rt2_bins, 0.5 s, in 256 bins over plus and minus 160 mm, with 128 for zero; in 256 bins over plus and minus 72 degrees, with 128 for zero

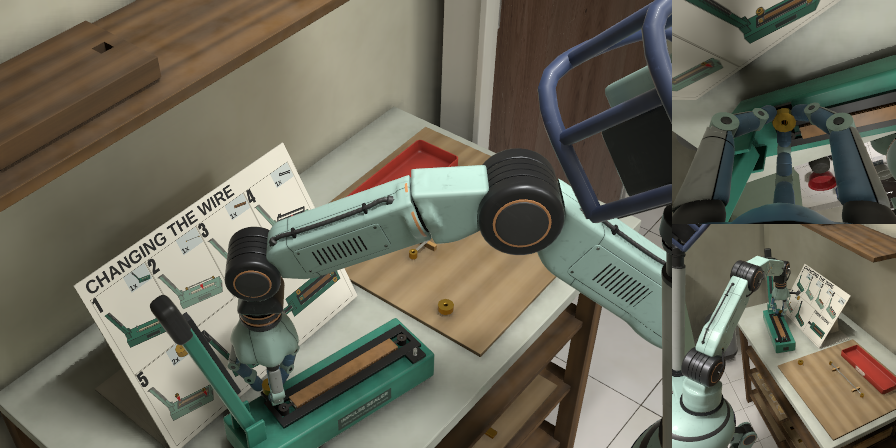R 464 371 87, 1 0 -100, -87 -50 0, 21, tips 0 -18 146, 16 9 146, -15 9 146. Base. Camera -242 953 1214, 51 -54 -67, -75 -66 -4

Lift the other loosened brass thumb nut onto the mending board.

0 128 128 129 128 128 128 244 128 128 128 128 128 129 128 128 128 128 128 128
